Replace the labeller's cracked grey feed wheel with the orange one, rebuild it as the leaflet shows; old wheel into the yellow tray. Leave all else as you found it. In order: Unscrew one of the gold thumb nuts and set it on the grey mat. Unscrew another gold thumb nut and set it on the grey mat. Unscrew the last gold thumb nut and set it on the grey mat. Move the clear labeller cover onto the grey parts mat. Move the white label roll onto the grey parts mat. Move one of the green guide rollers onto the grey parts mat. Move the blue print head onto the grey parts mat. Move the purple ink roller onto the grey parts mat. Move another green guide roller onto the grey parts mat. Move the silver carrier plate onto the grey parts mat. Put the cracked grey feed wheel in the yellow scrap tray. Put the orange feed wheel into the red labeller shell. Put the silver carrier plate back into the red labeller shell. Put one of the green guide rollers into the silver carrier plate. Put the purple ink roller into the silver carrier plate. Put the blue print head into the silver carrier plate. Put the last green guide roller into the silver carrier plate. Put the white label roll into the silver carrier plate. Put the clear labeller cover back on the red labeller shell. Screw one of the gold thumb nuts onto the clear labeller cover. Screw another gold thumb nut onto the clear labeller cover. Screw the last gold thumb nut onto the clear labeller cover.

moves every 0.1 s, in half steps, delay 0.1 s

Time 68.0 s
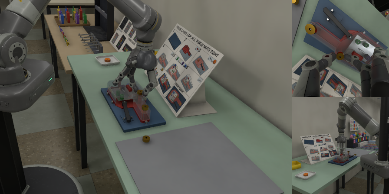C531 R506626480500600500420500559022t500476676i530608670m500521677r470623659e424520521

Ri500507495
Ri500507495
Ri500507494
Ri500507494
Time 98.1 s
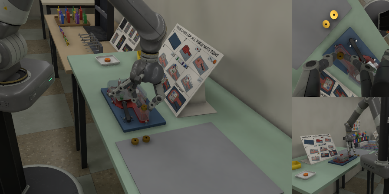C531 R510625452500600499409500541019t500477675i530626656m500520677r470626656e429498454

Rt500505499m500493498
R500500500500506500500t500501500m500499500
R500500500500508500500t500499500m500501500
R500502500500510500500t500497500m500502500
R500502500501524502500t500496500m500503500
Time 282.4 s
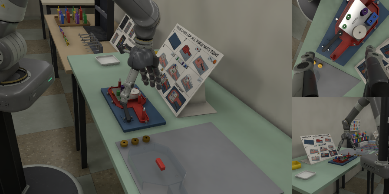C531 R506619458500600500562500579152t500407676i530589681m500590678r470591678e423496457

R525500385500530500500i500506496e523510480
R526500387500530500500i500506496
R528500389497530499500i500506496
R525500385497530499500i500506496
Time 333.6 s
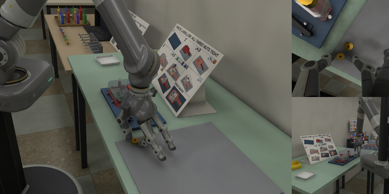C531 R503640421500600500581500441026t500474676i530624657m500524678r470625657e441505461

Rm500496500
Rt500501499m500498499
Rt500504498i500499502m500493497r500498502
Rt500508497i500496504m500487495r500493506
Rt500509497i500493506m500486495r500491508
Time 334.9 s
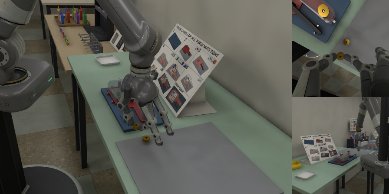C531 R503622422501600500584500446020t500478675i530606670m500520677r470607671e429498462

R502484539498420501500i500492504r500501499
R501494549501402502500
R502498558501394502500
R504500569500392500500i500497501
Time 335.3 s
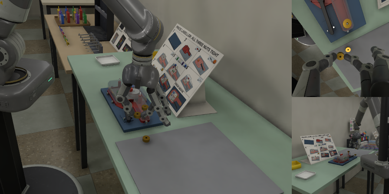C531 R504619432500600500600500508020t500478675i530598675m500520677r470602674e425496461

R504500576500392500500
R503500577500392500500
R503500577500392500500
R504498579500392500500
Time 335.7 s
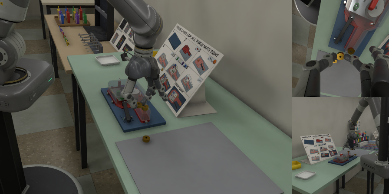C531 R504619448500600500560500580020t500478675i530595676m500520677r470603673e422495462

R504500579500392500500
R503500574503392501500e503500512
R503500570503392501500
R502500561500392500500
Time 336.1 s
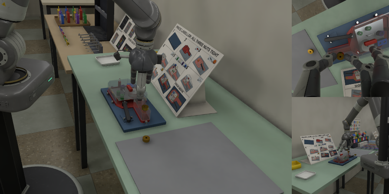C531 R505619466500600500480500598020t500478675i530595676m500520677r470603673e423495464

R501500549500394500500
R503502541502394499500
R503506534502400499500
R502512525500424500500
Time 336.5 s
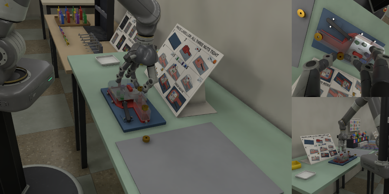C531 R506619477500600500414500551020t500478675i530595676m500520677r470603673e424496463

R500516514500452500500
R500510507502476499500
R498502501
R499498498500500500500
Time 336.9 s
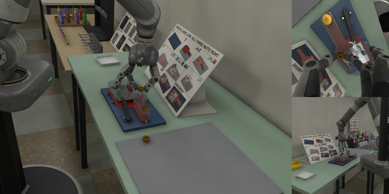C531 R506622480501600500402500521020t500478675i530595676m500520677r470603673e426497463

hold
R500500500
Ri500506497m500488496r500503498
Ri500507497
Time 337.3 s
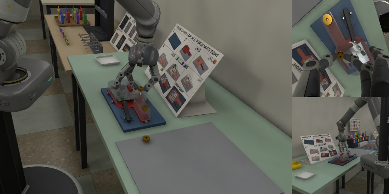C531 R506622479500600500402500521020t500478675i530595676m500520677r470603673e426497463

Ri500507497
Ri500507496r500503498
Ri500506496
R500500500500498500500i500506496
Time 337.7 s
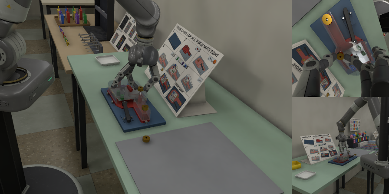C531 R506622479500600500402500521020t500478675i530604672m500520677r470602674e426497463

Ri500506496r500503498
Ri500506496
hold
hold
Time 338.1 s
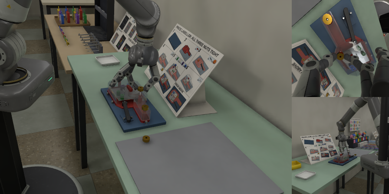C531 R506622479500600500402500520020t500478675i530611667m500520677r470601675e426497463

Ri500512491r500508495
Ri500512491
Ri500511492
Ri500506495r500507495
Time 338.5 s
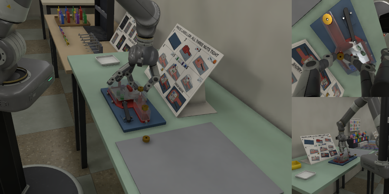C531 R506622479500600500402500520020t500478675i530623658m500520677r470606671e426497463

Rr500507495
Rr500507495
Rr500507495
Rr500507495
Rr500507495
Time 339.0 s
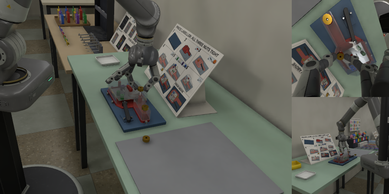C531 R506622479500600500402500520020t500478675i530626656m500520677r470612668e426497463

Rr500507494
Rr500507494
Rr500507494
hold
hold
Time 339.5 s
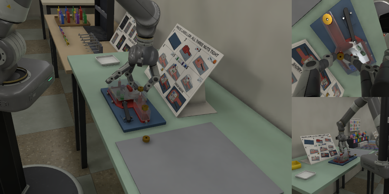C531 R506622479500600500402500520020t500478675i530626656m500520677r470618663e426497463

hold
hold
R502506499
R502512499
R502518499
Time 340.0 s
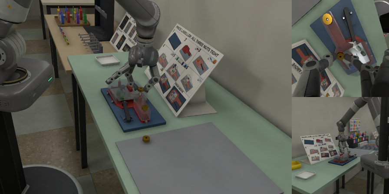C531 R506623479500600500402500520020t500478675i530626656m500520677r470620662e427497463

R499518498
R499512498
hold
hold
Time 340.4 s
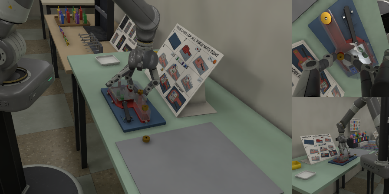C531 R506625479500600500402500520020t500478675i530626656m500521677r470620662e428498463

R502502499500544500500
R502502499500586500500
R500500500500600500500
R500500500500602500500
